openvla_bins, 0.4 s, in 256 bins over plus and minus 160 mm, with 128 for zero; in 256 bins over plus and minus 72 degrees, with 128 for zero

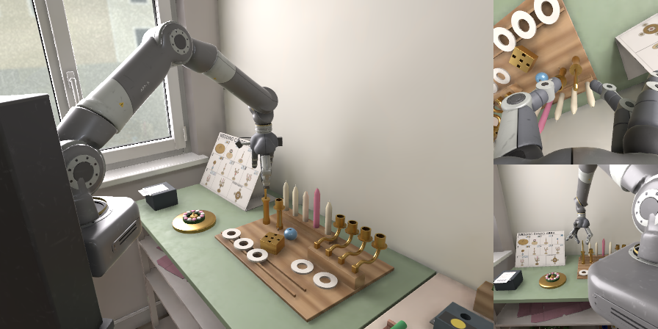R 68 50 1222, 5 94 32, -5 -32 95, 51, tips 0 -38 176, 30 122 159, 0 36 178, -30 124 157. Base. Camera 1405, -5 -94 -33

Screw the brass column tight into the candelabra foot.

130 172 143 128 128 128 85 128 128 128 128 128 128 128 128 128 128 128 128 128 128 128
